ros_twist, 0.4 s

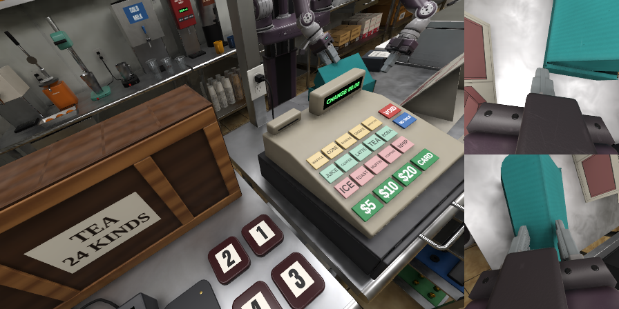R 489 -27 180, 39 42 -82, 88 8 46, 46. L 612 157 118, 10 -61 -79, -99 -10 -4, 0. Base. Camera 1324 -667 579, -75 5 -66, 26 94 -22

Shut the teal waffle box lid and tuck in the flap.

right_twist: {linear: {x: -0.001, y: -0.001, z: 0.001}, angular: {x: 0.00, y: 0.00, z: 0.00}}
right_gripper: {position: 0.046}
left_twist: {linear: {x: 0.047, y: -0.189, z: -0.117}, angular: {x: 0.00, y: 0.00, z: 0.00}}
left_gripper: {position: 0.000}
cmd_vel: {linear: {x: 0.000, y: 0.000}, angular: {z: 0.000}}
